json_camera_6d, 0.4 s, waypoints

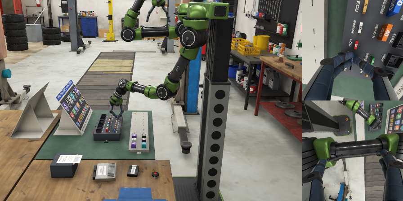R 47 -545 1973, -1 94 33, -100 0 -3, 126, tips 0 -75 146, 12 74 147, -12 74 147. L -238 109 2063, 3 94 34, -99 8 -11, 0, tips 0 9 144, 12 -7 146, -12 -8 146. Base. Camera 1647, 2 -94 -33
{"right": {"position": [0.047, -0.545, 1.973], "rotation": [0.025, 0.335, -0.942, -1.000, -0.005, -0.028], "gripper": 0.126, "thumb": [0.000, -0.075, 0.146], "index": [0.012, 0.074, 0.147], "middle": [-0.012, 0.074, 0.147]}, "left": {"position": [-0.238, 0.109, 2.063], "rotation": [0.133, 0.333, -0.933, -0.991, 0.077, -0.114], "gripper": 0.000, "thumb": [0.000, 0.009, 0.144], "index": [0.012, -0.007, 0.146], "middle": [-0.012, -0.008, 0.146]}, "base": [0.000, 0.000, 0.000]}

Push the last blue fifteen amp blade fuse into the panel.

{"right": {"position": [0.047, -0.545, 1.973], "rotation": [0.025, 0.335, -0.942, -1.000, -0.005, -0.028], "gripper": 0.126, "thumb": [0.000, -0.075, 0.146], "index": [0.012, 0.074, 0.147], "middle": [-0.012, 0.074, 0.147]}, "left": {"position": [-0.236, 0.122, 2.068], "rotation": [0.133, 0.333, -0.934, -0.990, 0.078, -0.113], "gripper": 0.000, "thumb": [0.000, -0.010, 0.134], "index": [0.012, 0.009, 0.138], "middle": [-0.012, 0.008, 0.138]}, "base": [0.000, 0.000, 0.000]}
